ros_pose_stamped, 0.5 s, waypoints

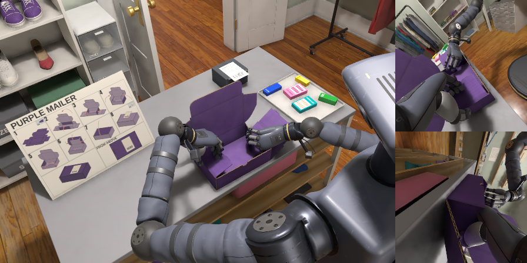R 548 -78 38, 86 14 -48, -15 99 2, 0, tips 16 40 123, 21 52 126, 4 51 124, -12 50 122, -27 49 109. L 513 124 98, 0 -1 -100, 0 100 -1, 46, tips 15 -16 124, 21 -76 125, 4 -78 125, -13 -78 122, -27 -80 109. Base. Camera -120 448 988, 62 -29 -73, -50 -86 -8
right_pose: {position: {x: 0.5478, y: -0.0780, z: 0.0380}, orientation: {x: -0.061, y: 0.859, z: 0.047, w: 0.506}}
right_gripper: {position: 0.0000}
right_thumb: {thumb_x: 0.0160, thumb_y: 0.0396, thumb_z: 0.1233}
right_index: {index_x: 0.0210, index_y: 0.0519, index_z: 0.1259}
right_middle: {middle_x: 0.0043, middle_y: 0.0508, middle_z: 0.1243}
right_ring: {ring_x: -0.0124, ring_y: 0.0498, ring_z: 0.1218}
right_little: {little_x: -0.0273, little_y: 0.0489, little_z: 0.1095}
left_pose: {position: {x: 0.5127, y: 0.1236, z: 0.0982}, orientation: {x: -0.002, y: 1.000, z: -0.003, w: 0.002}}
left_gripper: {position: 0.0460}
left_thumb: {thumb_x: 0.0151, thumb_y: -0.0157, thumb_z: 0.1242}
left_index: {index_x: 0.0209, index_y: -0.0758, index_z: 0.1249}
left_middle: {middle_x: 0.0041, middle_y: -0.0775, middle_z: 0.1251}
left_ring: {ring_x: -0.0126, ring_y: -0.0781, ring_z: 0.1219}
left_little: {little_x: -0.0273, little_y: -0.0800, little_z: 0.1092}
base: {forward: 0.0000, left: 0.0000, turn_left: 0.000}

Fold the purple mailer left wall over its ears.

right_pose: {position: {x: 0.5483, y: -0.0776, z: 0.0308}, orientation: {x: -0.065, y: 0.851, z: 0.047, w: 0.519}}
right_thumb: {thumb_x: 0.0199, thumb_y: 0.0716, thumb_z: 0.1063}
right_index: {index_x: 0.0190, index_y: 0.0308, index_z: 0.1159}
right_middle: {middle_x: 0.0043, middle_y: 0.0438, middle_z: 0.1203}
right_ring: {ring_x: -0.0114, ring_y: 0.0449, ring_z: 0.1199}
right_little: {little_x: -0.0273, little_y: 0.0488, little_z: 0.1095}
left_pose: {position: {x: 0.5129, y: 0.1176, z: 0.0640}, orientation: {x: -0.003, y: 1.000, z: -0.002, w: 0.002}}
left_gripper: {position: 0.0487}
left_thumb: {thumb_x: 0.0152, thumb_y: -0.0158, thumb_z: 0.1242}
left_index: {index_x: 0.0210, index_y: -0.0792, index_z: 0.1248}
left_middle: {middle_x: 0.0041, middle_y: -0.0795, middle_z: 0.1251}
left_little: {little_x: -0.0276, little_y: -0.0798, little_z: 0.1090}
